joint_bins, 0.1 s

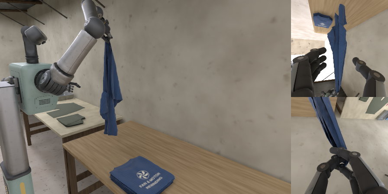R joints 149 31 -91 87 -73 24 62, 555 -46 891, 65 44 -62, -33 90 29, 0, tips 0 9 139, 23 -14 139, 0 20 152, -23 -14 139. L joints 138 112 -128 125 -50 39 -33, 425 285 496, 37 -87 -34, 93 37 5, 69, tips 0 44 145, 23 -42 147, 0 -43 147, -23 -42 146. Torso joints 927. Base. Camera -274 -1211 804, 71 67 -24, 69 -73 1

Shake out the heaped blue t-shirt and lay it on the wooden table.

131 124 123 125 126 129 136 0 128 128 128 128 128 128 128 128 128 128 128 128 125 127 128 130 132 126 130 140 128 128 128 128 128 128 128 128 128 128 128 128 127 128 128 128
